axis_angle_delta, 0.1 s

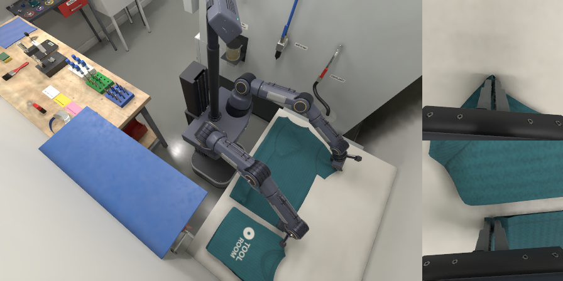R 656 -348 875, 0 0 -100, -100 0 0, 6. L 793 153 882, 50 0 -87, -1 -100 -1, 4. Base. Camera 364 -553 2055, -26 33 -91, 83 56 -3

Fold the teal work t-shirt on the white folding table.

right position: -0.3 0.0 0.7; rotation: -0.07 0.84 -0.53 0.1; gripper: 0.7
left position: -0.9 0.0 1.7; gripper: 0.7
base: 0.0 0.0 0.0
